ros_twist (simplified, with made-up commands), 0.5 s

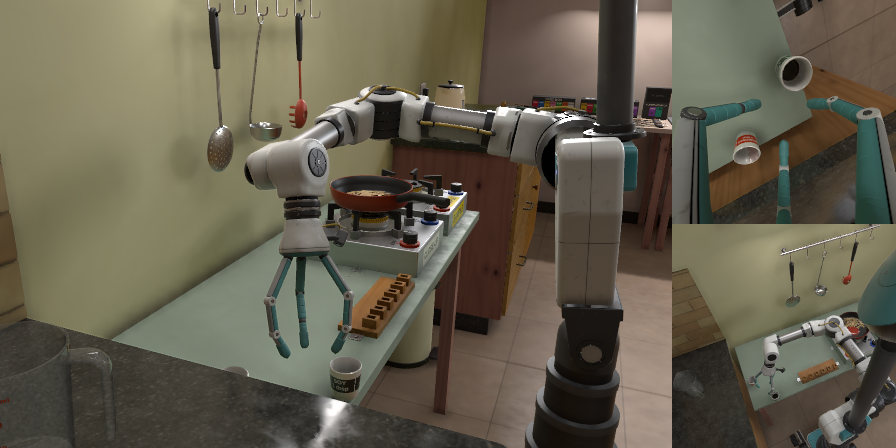R 437 234 875, -17 31 -94, -47 81 35, 75, tips 0 -43 199, 38 22 199, -38 22 199. Camera 142 1017 1357, 29 -90 -31, -95 -31 1

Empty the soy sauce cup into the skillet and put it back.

twist: {linear: {x: -0.064, y: -0.036, z: -0.011}, angular: {x: 0.03, y: 0.01, z: 0.20}}
gripper: {position: 0.075}
thumb: {thumb_x: 0.000, thumb_y: 0.000, thumb_z: 0.000}
index: {index_x: 0.000, index_y: 0.000, index_z: 0.000}
middle: {middle_x: 0.000, middle_y: 0.000, middle_z: 0.000}
